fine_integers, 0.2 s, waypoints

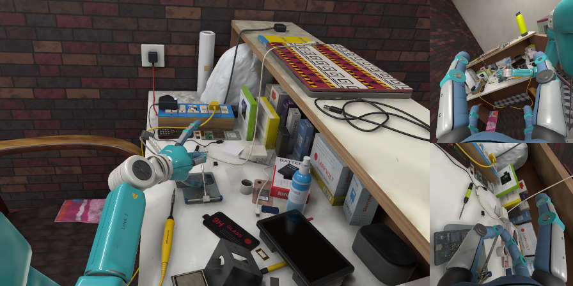R 558 -534 83, 70 -68 -22, -62 -73 29, 0, tips 0 -4 120, 76 0 122, 0 5 121, -74 0 123. L 339 61 366, 8 -99 -7, -95 -10 31, 126, tips 0 73 123, 73 0 123, 0 -73 123, -73 0 123. Camera -131 -443 528, 85 -16 -51, -14 -99 7
55814,-53405,8282,19959,-4875,14102,0,0,-448,12029,7582,0,12171,0,542,12131,-7378,0,12273,33888,6105,36589,14506,-9650,10082,12610,0,7273,12311,7281,0,12308,0,-7281,12307,-7281,0,12307

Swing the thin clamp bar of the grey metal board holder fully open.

55644,-53353,8573,19288,-5169,15194,0,0,1744,10160,7573,0,12178,0,-2604,9018,-7544,0,12201,33972,6078,36633,14477,-9723,10150,12610,0,7274,12311,7282,0,12307,0,-7281,12307,-7282,0,12307
